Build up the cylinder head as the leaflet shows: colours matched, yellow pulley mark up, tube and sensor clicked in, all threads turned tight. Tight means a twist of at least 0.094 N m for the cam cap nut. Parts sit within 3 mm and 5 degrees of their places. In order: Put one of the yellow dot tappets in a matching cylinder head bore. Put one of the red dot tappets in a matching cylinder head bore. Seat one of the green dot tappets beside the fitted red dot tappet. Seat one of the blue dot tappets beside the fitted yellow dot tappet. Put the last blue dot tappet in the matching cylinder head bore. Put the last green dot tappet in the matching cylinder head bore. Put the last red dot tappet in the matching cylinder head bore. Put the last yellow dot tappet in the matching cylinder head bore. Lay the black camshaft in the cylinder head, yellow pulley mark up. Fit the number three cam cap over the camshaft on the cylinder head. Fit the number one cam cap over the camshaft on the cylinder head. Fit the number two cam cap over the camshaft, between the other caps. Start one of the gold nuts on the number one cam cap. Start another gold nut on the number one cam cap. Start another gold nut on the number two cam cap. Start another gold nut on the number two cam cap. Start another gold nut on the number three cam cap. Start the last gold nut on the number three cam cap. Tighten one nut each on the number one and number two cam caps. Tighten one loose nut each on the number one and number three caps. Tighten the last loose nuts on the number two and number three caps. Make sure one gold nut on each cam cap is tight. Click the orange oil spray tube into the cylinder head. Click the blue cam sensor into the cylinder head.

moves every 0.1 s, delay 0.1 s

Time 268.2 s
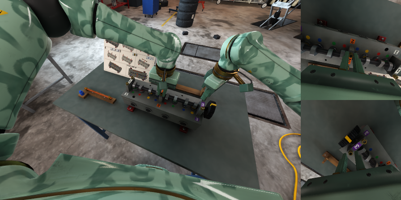C553 R563592319500600502421501439023e615559272 L514596324500600500408500538012e447515312

R500500499 L500499499500504500500
R501503499 L500499499500523500500
R501505499 L500499499500545500500
R500507499 L500499499500556500500
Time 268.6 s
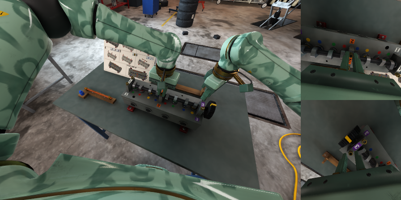C553 R563592319500600502421501439023e615559272 L514596324500600500413500550012e446516312

R500506499 L500499499500558500500
R500503499 L500499499500558500500
R500501499500500499477 L500499499500558500500
L500499499500558500500
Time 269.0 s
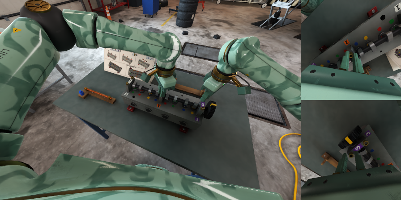C553 R564595319500600502421501439023e614561271 L514596324500600500478500597012e443525314

R499499499500504500500 L500500499500558500500
R500499499500525500500 L500500499500558501500
R500499499500547500500 L500500499500558500500
R500499499500558500500 L500500499500559500500
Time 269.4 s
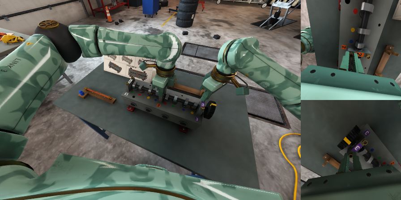C553 R563595318500600502417501444012e615560271 L514596324500600500549500587012e442533315

R500499499500560500500e505486500 L500500499500558500500
R500499499500560500500 L500500499500558500500
R500499499500561500500 L500500499500558500500
R500499499500560500500 L500500499500557500500
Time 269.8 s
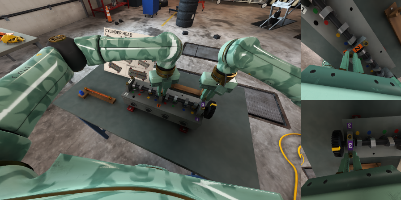C553 R563594318500600502406500533012e617553271 L514595324500600500599500510012e441541316

R500499499500561500500 L500500499500558500500
R500499499500560500500 L500500499500557501500
R500499499500560500500 L500500499500558501500
R501499499500560500500e501489500 L500500499500558500500
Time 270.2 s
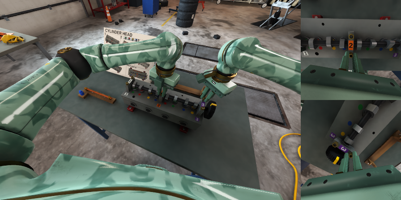C553 R563595318500600502465498594012e618546271 L514595324500600500575500433012e442549315

R501499499500561500500 L500500499499559500500
R501499499500561500500 L499500499499558500500
R501499499500561500500 L499500499500554500500
R501499499500561500500 L499500499500535500500
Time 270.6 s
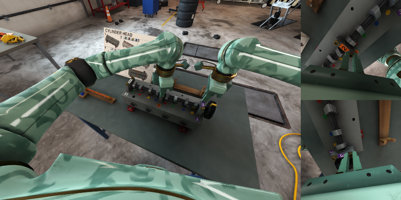C553 R563595318500600502539498592012e619541271 L514595324500600500511500401012e444556314

R501499499500560500500 L500500499500514500512
R501499499500560500500
R501499500500561500500 L500500499500495500500
R501499500500560500500 L500500500500475500500e499494501
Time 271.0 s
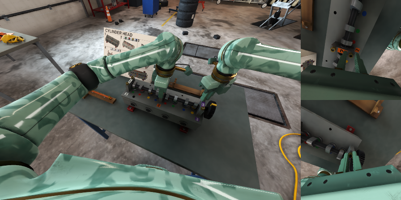C553 R563595318500600502598499518012e619535271 L514595324500600500469500405024e444559313

R501499500500561500500 L500499500500453500500
R501499500500561500500e499490500 L500499500500441500500
R501499500500556500500 L500499500500440500500
R501499500500536500500 L500499500500440500500
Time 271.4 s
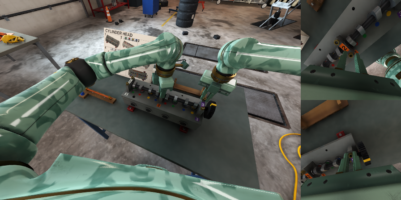C553 R563595319500600502584501445012e618530272 L514596324500600500514500401024e443554314

R501499499500514500512 L500498499500440500500
L500500499500440500500
R501499500500496500500 L500500500500439500500e498483500
R500499500500475500500 L500499500500440499500
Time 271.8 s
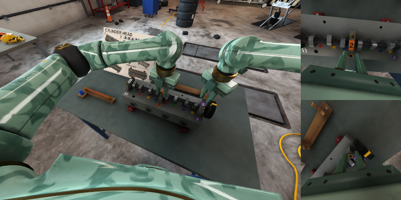C553 R563594318500600501553501415024e617527271 L514595324500600500590500457024e442544316

R499499500500453500500 L500499499501440499500
R499501499500442500500 L500500499500440500500
R500500499500440500500 L500499500500440500500
R500500499500439500500 L500499500500439500500
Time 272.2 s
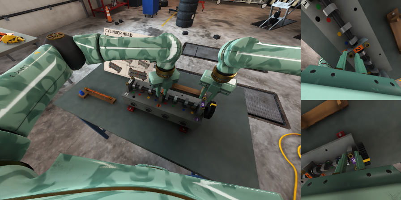C553 R564595319500600501589501455024e618531272 L514596324500600500591500540024e442538316

R500499499501439500500 L500499499500440500500
R500499500501439500500 L500499499500439500500
R500500500500440500500 L500499499500440500500
R499500500500439499500 L499499499500440500500
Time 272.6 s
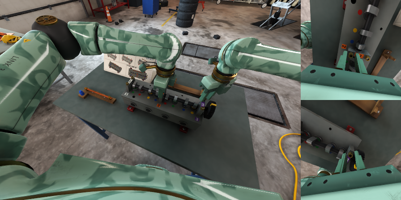C553 R564595319500600502592499539024e619537271 L514596324500600500528500596024e443529315

R499500499500439499500 L499499500500440500500
R499499499500439500500 L500499499500439499500
R500499499500440500500 L500499499500440499500
R500500500500439500500 L500499499500439500500
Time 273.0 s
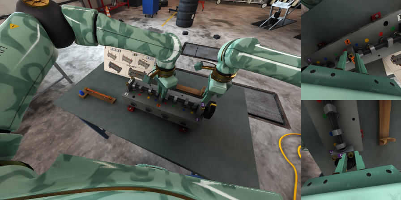C553 R564595318500600502529498596024e618542271 L514596324500600500444500583024e445521314

R500500500500439500500 L500499500500439500500
R500500500500439500500e498518500 L500499500500439500500
R500500499501439500500 L500499500500444500500
R499500499501439500500 L500499499500464500500
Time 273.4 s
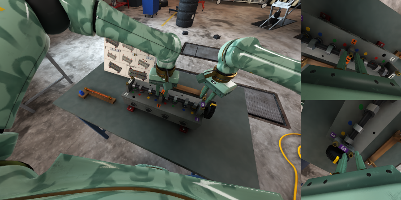C553 R564595319500600501445499583024e618548271 L514596324500600500401500510024e448512311

R499499499500440500500 L500499499500486500476
R499500500500439500500
R500500500500439500500 L500500500500505499500
R500500500501439500500 L500500500500525500500e495506503
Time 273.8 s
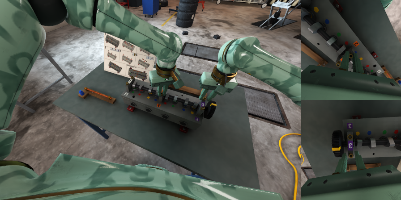C553 R564595318500600501401500511024e617554271 L514595324500600499403499478012e450509309

R500499500501440500500 L500500500500546500500
R499500499500440500500e493519500 L500500500500558500500
R500500499500444499500e495512501 L500500500500557500500
R500500500500464500500 L500500500500536500500
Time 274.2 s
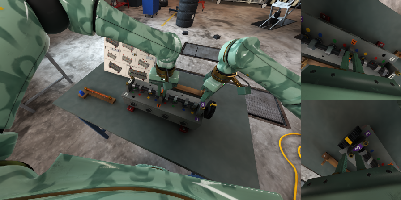C553 R564595319500600502421501439024e614561271 L514596324500600499402500522012e447514311

R501499500500486500500 L500500500500514500500
hold
hold
L501500500500524500500
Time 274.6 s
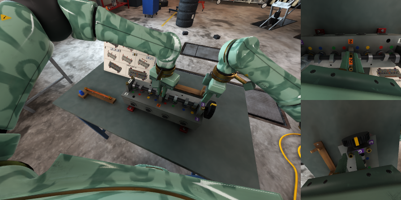C553 R564595318500600501454501411024e614562271 L513595324500600500421500561012e446517313

R500499500501501500476 L501500500500548500500
L501500500500560500500
R500500500500504500500 L501500500500561500500
R500500500500524500500 L501500500500560500500
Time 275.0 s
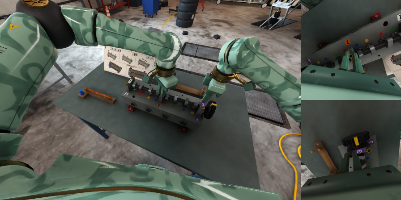C553 R564594318500600502453502412012e614562271 L513595324499600500464500593012e444523314

R500500500500546500500 L501500500500561500500
R500500500500558500500 L501500499500561500500
R500500500500560500500 L501500499499561500500
R500500499500561500500 L501500499499562500500
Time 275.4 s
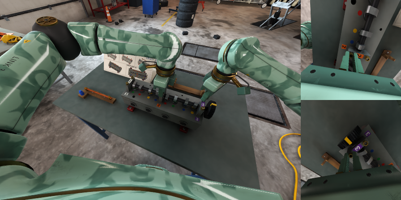C553 R564595319500600502414501449012e616557271 L513595324499600500548500588012e442532316

R500500500500561500500 L501500499499561500500
R500500500500560500500 L500500498500560500500
R501500500500561500500e502487500 L500500498500561500500
R501500500500560500500 L500501498499561500500
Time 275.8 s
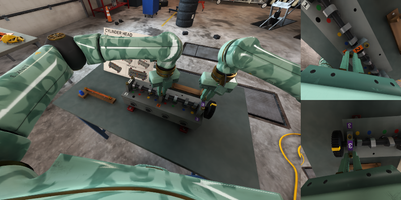C553 R563595318500600502406500533012e617550271 L513595324499600500598501519012e442540316

R501500499500561500500 L500501498499561500500
R501500500500561500500 L499501498499561500500
R501500500500560500500 L499501498499560501500
R501500499500561500500 L499501499499562501500
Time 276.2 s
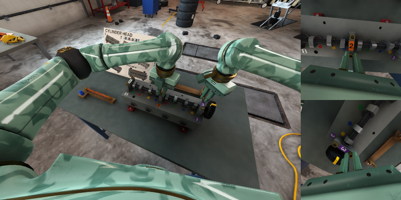C553 R563595318500600502465498594012e618545271 L514596324500600500578500438012e442548315

R501500499500561500500 L499501499499562501500
R501500499499560500500 L499501499500560500500
R501500499499561500500 L498501499500557500500
R501500499500561499500 L498501499500537501500e504515496
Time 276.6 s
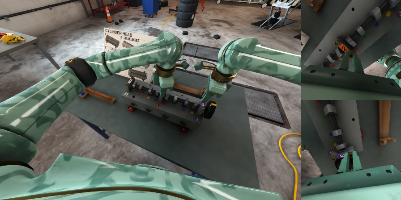C553 R563595319500600502549498587012e619539271 L514596324500600500502500400012e443556314

R501500499500560499500 L498501500500515501512
R501500499500560500500e498490501
R501500499500560500500 L499500499500496500500
R501500499500560500500 L501499499500475500500
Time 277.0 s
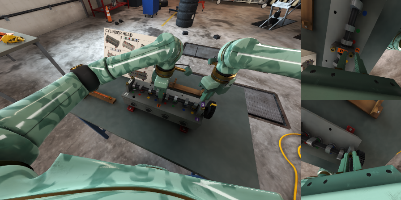C553 R564595319500600502598499518012e618533271 L514596324500600500469500405024e445560313

R501500499500561500500 L501499499500453500500
R501500499500560500500 L500499500500442500500
R501500499500556500500 L500499500500440500500
R501500499500537500500 L500499500500439500500
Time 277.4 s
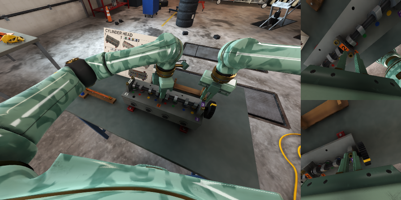C553 R563595319500600502584501445012e617528272 L514596324500600500513500401024e443554314

R501500499500514500512 L500500499500440499500
L500499499500440499500e497484502
R501499500500496500500 L501499499500439500500
R500499500500476500500 L500499500500440500500
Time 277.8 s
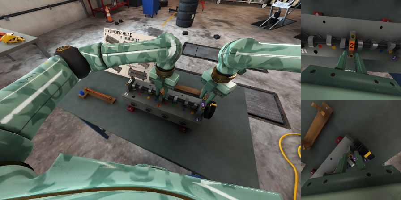C553 R564595318500600502553501415024e617526271 L513596324500600500585500447024e442546315

R499499499500453500500 L500499500500440500500
R499500499500442500500 L500499499500440500500
R500500499500439500500 L500499499500439500500
R500500500500439500500 L500499499500440500500
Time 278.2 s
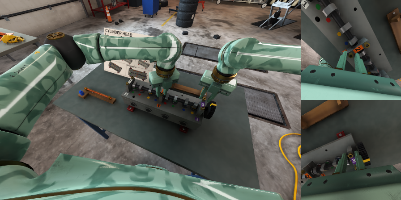C553 R564595318500600502584501446024e618529271 L514596324500600500595500530024e442538316

R499499500500439500500 L500499500500439500500
R499499500500439499500 L500499500500439500500
R500500499500439499500 L500499499500440500500
R500500499500440500500 L499500499500441500500
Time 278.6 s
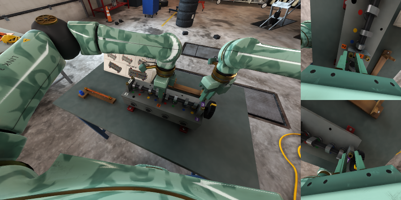C553 R564595319500600502592499540024e618535271 L514596324500600500527500596024e443529315

R500500499500440500500 L500500500500440500500
R500500500500439500500 L500499499500439500500
R500500500500440500500 L500499499500440500500
R499500499500439500500 L500499499500439500500
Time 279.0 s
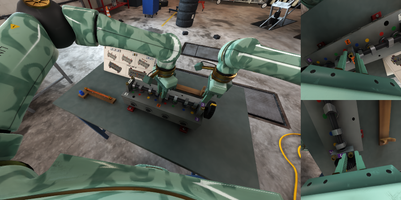C553 R564595318500600502539498592024e619540271 L514596324500600500454500589024e445521313

R499499499500439500500 L500499500500439500500
R499499499501439500500 L500499500500439500500
R500500500501440500500 L500499499501444499500
R500500500500440500500e498516500 L499499499501464500500
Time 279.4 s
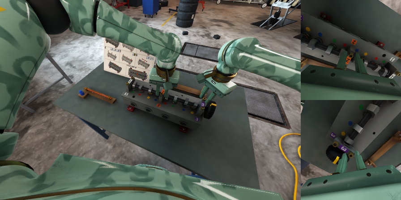C553 R564595318500600502445499583024e618546271 L514596324500600499401500510024e449512311

R499500500500440500500 L499499499500487500476
R499500500501439500500 L500500500
R500499500501439500500 L500500500500504500500
R500499499500439499500 L500500500500524500500
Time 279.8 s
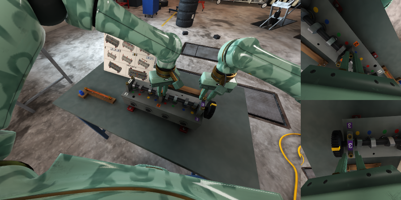C553 R563595319500600502401500512024e617552271 L514596324500600500402500478012e450509309

R500500499500439499500e494518500 L500500500500547500500
R499500500500440500500 L500500500500558500500
R500500500500444500500 L500500500500560500500
R500500500500464500500 L500500500500560500500
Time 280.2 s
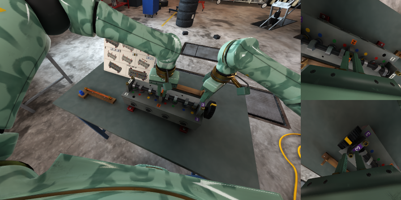C553 R564595318500600502428501431024e615559271 L514596324500600500405500533012e447515312

R500500500500486500476 L500500500500561500500
L501500500500562500500
R500499499500504500500 L501500500500560500500
R500499499500525500500 L501500500500560500500
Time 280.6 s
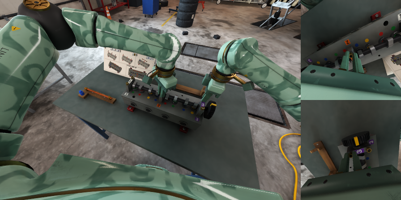C553 R564595319500600501453501411012e614562271 L513596324500600500465500594012e444524314

R500499499500547500500 L501500499500560500500
R500499499500559500500e505486500 L501500499500561500500
R501500499500561500500 L501500499500561500500
R501500499500561500500 L501500499500561500500
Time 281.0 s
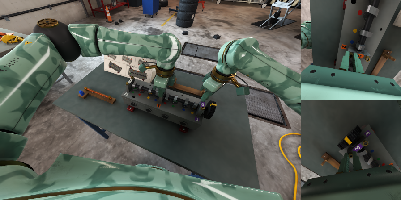C553 R563595319500600502414501449012e616557271 L513596324500600500548500588012e442533315

R500500499500560500500 L501500499500560500500
R500500499500560500500 L500500499500560500500
R500500499499560500500 L500500498500561500500
R500500499499561500500 L500500498500561500500
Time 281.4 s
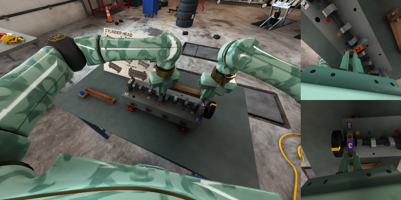C553 R563595319500600502406499533012e618551271 L514596324500600500598500520012e441541316

R501500499500561500500 L500500498499561501500
R501500499500561500500e501490500 L500500498500560501500
R501500499500560500500 L499500498500560501500
R500499499500560500500 L499500499499560500500
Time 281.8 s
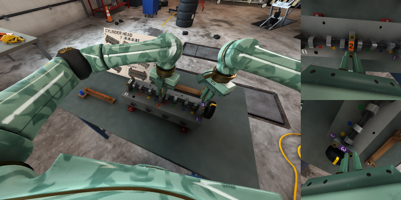C553 R563595318500600502465498594012e618545271 L514596324500600500578500437012e442549315

R500499499500561500500 L499500499499561501500
R501499499499561500500 L499500499500561501500
R501499499499560500500 L499500499500557500500
R501499500500560500500 L498500499500536500500
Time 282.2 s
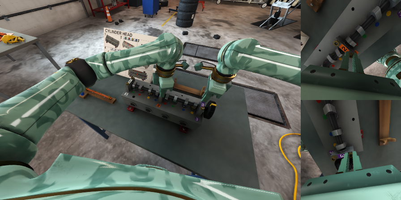C553 R563595318500600502549498587012e619539271 L514596324500600500502500400012e444556314

R501499500500561499500 L498500500500514500512
R501499500500561499500
R501499500500557499500
R501499500500537500500 L500500499
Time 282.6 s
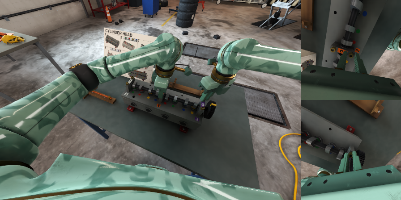C553 R563595319500600502596499529012e618534271 L514596324500600500470500405024e444559313

R501499500500515500500
hold
hold
hold
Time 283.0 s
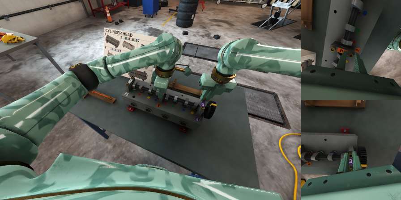C553 R563595318500600502599500485012e618531271 L514596324500600500470500405024e444559313

hold
R501499500500523500500 L501499499500476500500e499495502
R501499500500548500500 L501499499500452500500
R501499500500559500500 L500500500500441500500
R502499500500557500500 L500500500500439500500
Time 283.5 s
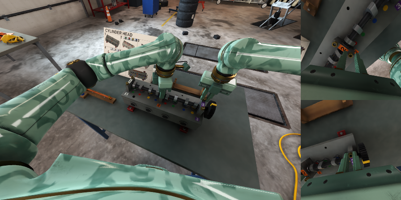C553 R563595318500600502589501455012e618529271 L514596324500600500502500400024e444556314

R502499500500536499500 L500500500500439500500
R502499500500514499512 L500499500500440500500e497483502
L500499500500440500500
R502499500500496500500 L501499499500440500500
